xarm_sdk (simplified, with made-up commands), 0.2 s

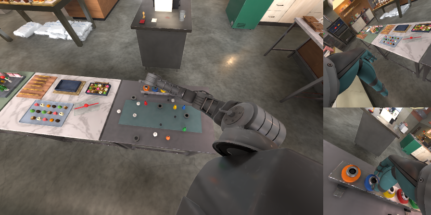R 546 -544 87, 0 0 -100, 30 -95 0, 30, tips 15 24 125, 23 69 126, 6 70 125, -10 40 66. L 553 292 437, 0 0 -100, -100 0 0, 96, tips 15 12 123, 21 -106 124, 4 -106 125, -13 -107 122. Base. Head -60 62. Camera 192 -56 818, 24 -41 -88, -86 -50 0
right.set_servo_cartesian([546.4, -544.0, 87.1, 179.9, 0.1, 17.3])
right.set_gripper_position(269)
right.move_thumb(14.7, 24.0, 124.5)
right.move_index(23.4, 69.2, 125.7)
right.move_middle(5.8, 69.7, 125.3)
right.move_ring(-9.8, 39.9, 65.7)
left.set_servo_cartesian([552.8, 292.5, 437.3, -180.0, 0.0, -90.0])
left.set_gripper_position(850)
left.move_thumb(15.1, 12.0, 123.1)
left.move_index(21.1, -105.7, 124.2)
left.move_middle(4.0, -106.2, 125.3)
left.move_ring(-12.5, -106.9, 121.5)
base.move(0.0, 0.0, 0.0)
head.move(-59.7, 61.9)

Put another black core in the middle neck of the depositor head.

right.set_servo_cartesian([540.7, -538.1, 98.1, 179.9, 0.1, 17.8])
right.set_gripper_position(268)
right.move_thumb(14.7, 23.6, 124.5)
right.move_index(23.3, 69.2, 125.7)
right.move_middle(5.7, 69.8, 125.3)
right.move_ring(-9.8, 39.9, 65.8)
left.set_servo_cartesian([552.8, 292.4, 437.3, -180.0, 0.0, -90.0])
base.move(0.0, -0.1, 0.0)
